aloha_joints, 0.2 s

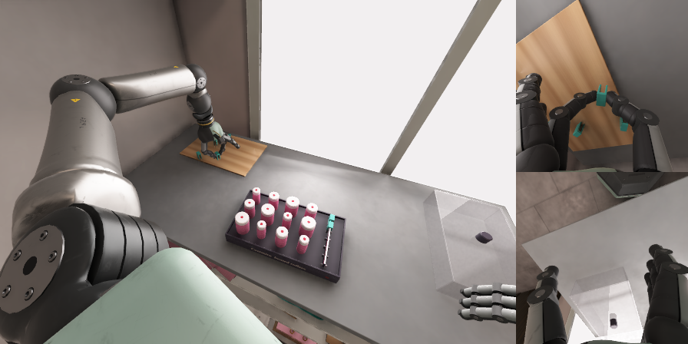R joints 129 48 -124 122 -74 20 69, 453 -252 149, 0 0 -100, 0 100 0, 126, tips 0 -75 145, 23 74 147, 0 74 147, -23 74 147. L joints 117 74 -126 76 -75 10 77, 507 606 68, 13 -2 -99, -96 25 -13, 8, tips 0 13 145, 23 -88 140, 0 -12 146, -23 -90 139. Torso joints 638. Base. Head 40 44. Camera 117 55 589, 55 47 -69, 65 -76 0
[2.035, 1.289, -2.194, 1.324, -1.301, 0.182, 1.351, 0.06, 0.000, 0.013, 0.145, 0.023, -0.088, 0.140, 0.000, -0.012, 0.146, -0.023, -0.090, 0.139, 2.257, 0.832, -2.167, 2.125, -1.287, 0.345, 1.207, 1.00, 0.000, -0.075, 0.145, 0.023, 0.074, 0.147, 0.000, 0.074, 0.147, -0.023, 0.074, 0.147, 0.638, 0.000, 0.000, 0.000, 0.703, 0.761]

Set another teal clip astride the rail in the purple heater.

[2.025, 1.237, -2.152, 1.430, -1.338, 0.164, 1.411, 0.00, 0.000, -0.001, 0.139, 0.023, -0.081, 0.144, 0.000, 0.009, 0.136, -0.023, -0.083, 0.143, 2.258, 0.832, -2.166, 2.126, -1.287, 0.345, 1.208, 1.00, 0.000, -0.075, 0.145, 0.023, 0.074, 0.147, 0.000, 0.074, 0.147, -0.023, 0.074, 0.147, 0.638, 0.000, 0.000, 0.000, 0.702, 0.761]
